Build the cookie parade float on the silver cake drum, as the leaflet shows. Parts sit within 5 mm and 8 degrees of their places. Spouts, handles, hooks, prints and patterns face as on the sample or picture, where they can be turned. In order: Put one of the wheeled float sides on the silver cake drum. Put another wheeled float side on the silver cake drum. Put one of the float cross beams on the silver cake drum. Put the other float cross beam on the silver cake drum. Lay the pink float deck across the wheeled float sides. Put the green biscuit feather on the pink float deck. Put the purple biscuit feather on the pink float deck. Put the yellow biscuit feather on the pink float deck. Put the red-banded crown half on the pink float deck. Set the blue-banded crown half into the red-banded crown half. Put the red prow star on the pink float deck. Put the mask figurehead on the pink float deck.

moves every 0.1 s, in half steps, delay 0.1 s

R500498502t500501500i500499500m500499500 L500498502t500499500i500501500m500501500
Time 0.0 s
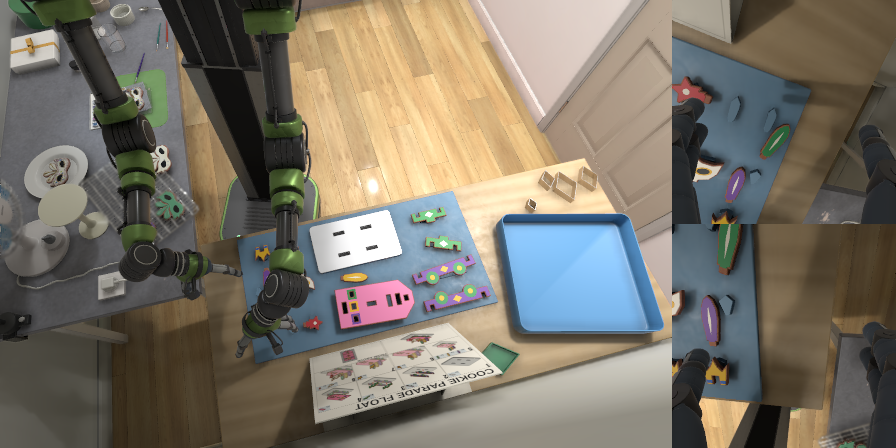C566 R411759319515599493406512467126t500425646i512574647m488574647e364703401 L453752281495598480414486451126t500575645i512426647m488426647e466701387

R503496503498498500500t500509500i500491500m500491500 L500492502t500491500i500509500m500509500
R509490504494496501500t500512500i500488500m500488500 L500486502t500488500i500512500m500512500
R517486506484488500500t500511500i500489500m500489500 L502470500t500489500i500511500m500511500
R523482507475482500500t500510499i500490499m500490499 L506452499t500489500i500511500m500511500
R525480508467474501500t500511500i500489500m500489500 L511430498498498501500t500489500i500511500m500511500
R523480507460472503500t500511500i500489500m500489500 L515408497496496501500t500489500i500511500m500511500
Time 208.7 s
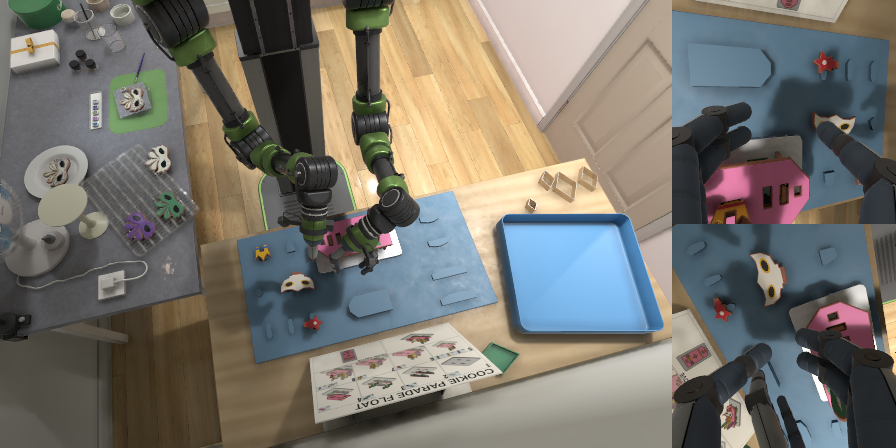C566 R479731333493599488507512599020t500481646i512518647m488518647e437728408 L501750328481592466404474485056t500537645i512465646m488464647e519731430

R385448412482528506500 L356542539535498500500
R383452409483528504500 L356542539537498500500
R383456409485530505500 L356544539537498498500
R381460409485530505500 L356546539538498496500
R385468412485526505500 L358546539539498492500
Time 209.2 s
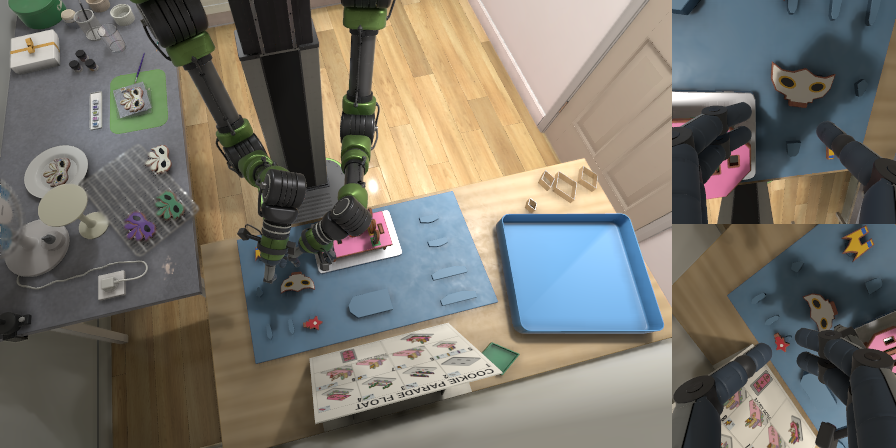C566 R456722315487597480525523594020t500481646i512518647m488518647e433725399 L474759335481598490405479478056t500537645i512465646m488464647e509730427

R392476418487520505500 L360546538539498491500
R412484435491514504500 L364548538540500489500
R437490453 L373546536540500487500
R463494473 L396542532536502488500
L424534526529504488500
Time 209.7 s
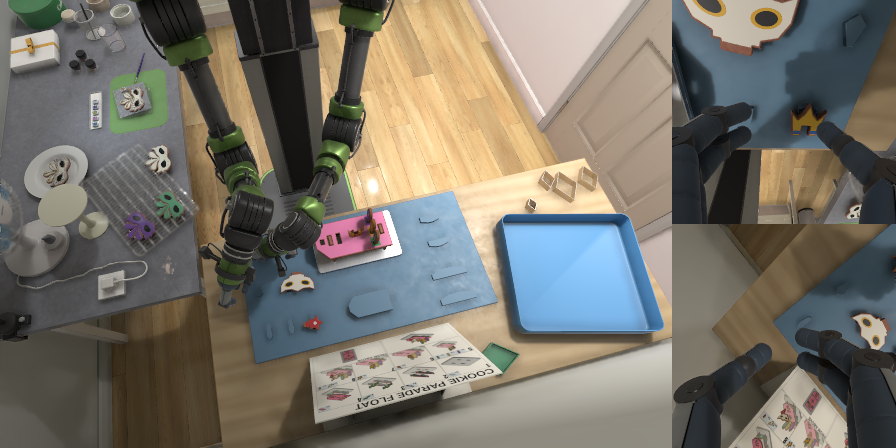C566 R438718300482595475535530589020t500481646i512518647m488518647e428723393 L447768342489598516404493474056t500537645i512465646m488464647e497724419

L457526519
L478518513
L492510508
hold
hold
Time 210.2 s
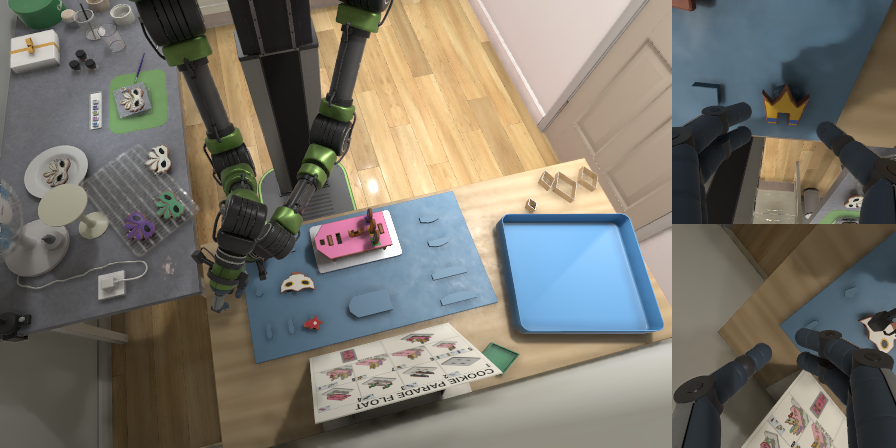C566 R437718299482595475535530589020t500481646i512518647m488518647e428723392 L440773345493596526403500475056t500537645i512465646m488464647e494720415

hold
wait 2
R503498503 L503500503
R505498503
hold
L503498503
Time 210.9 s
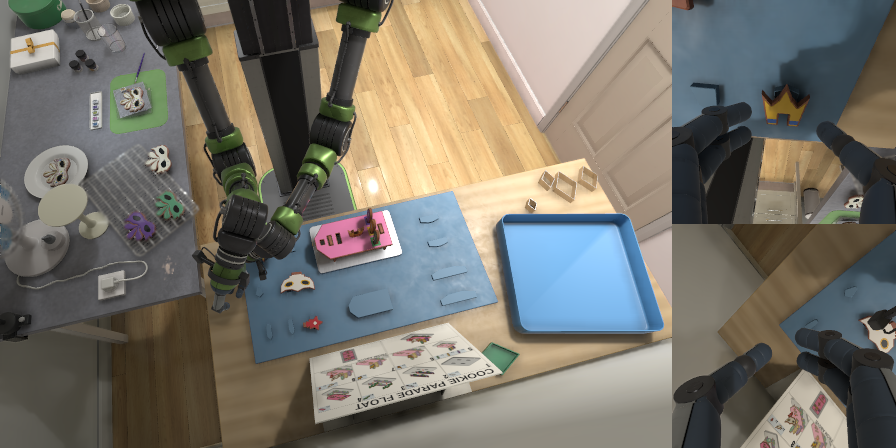C566 R437718299481595475535530589020t500481646i512518647m488518647e428723392 L440773346493596526403500475056t500537645i512465646m488464647e494721416

hold
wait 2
L501506504
L499514506
L497530512
L496544516500502500500
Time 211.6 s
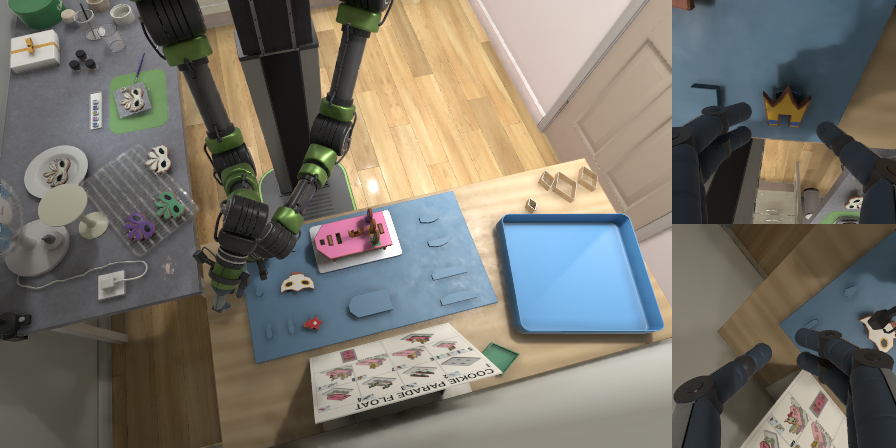C566 R437718299482595475535530589020t500481646i512518647m488518647e428723392 L440774346493596526403500475056t500537645i512465646m488464647e494721416

L498548518
L499544514
L499532512500500500500
L500522508
hold
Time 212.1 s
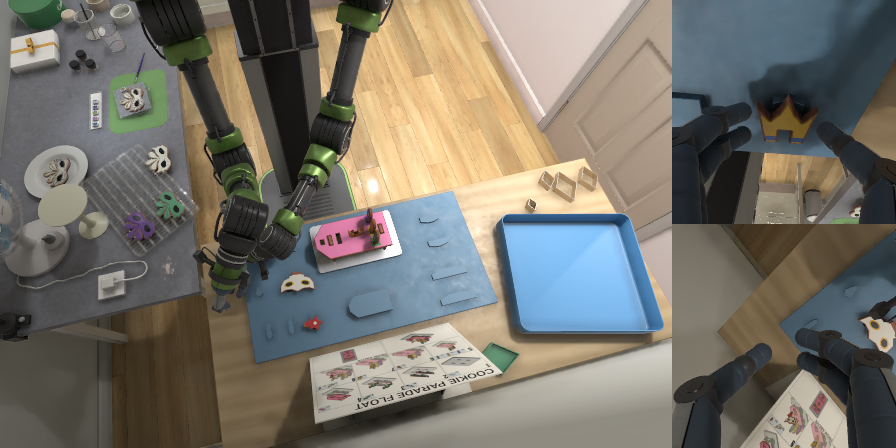C566 R437718299482595475535530589020t500481646i512518647m488518647e428723392 L439783348493596527403500476056t500537645i512465646m488464647e494722417

L501506504
hold
hold
Rt500496500i500504500m500504500 Lt500496500i500504500m500504499
Rt500492500i500508500m500508500 Lt500495500m500505499
Lt500495500i500505500m500505500
